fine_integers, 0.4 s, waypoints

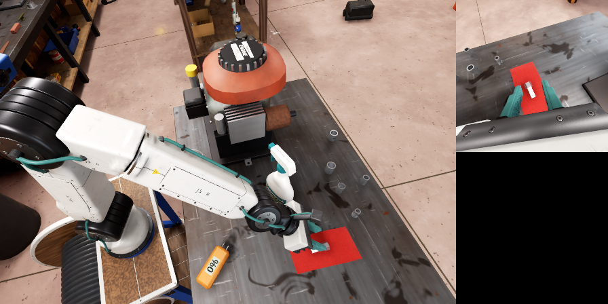R 765 -354 129, 58 -38 -72, -41 -90 14, 40. Camera 535 -453 795, 16 57 -81, 91 -40 -11
76527,-35430,12900,26250,-4969,10027,3987

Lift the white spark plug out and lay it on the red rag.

76132,-35238,13727,26278,-5206,9417,3987
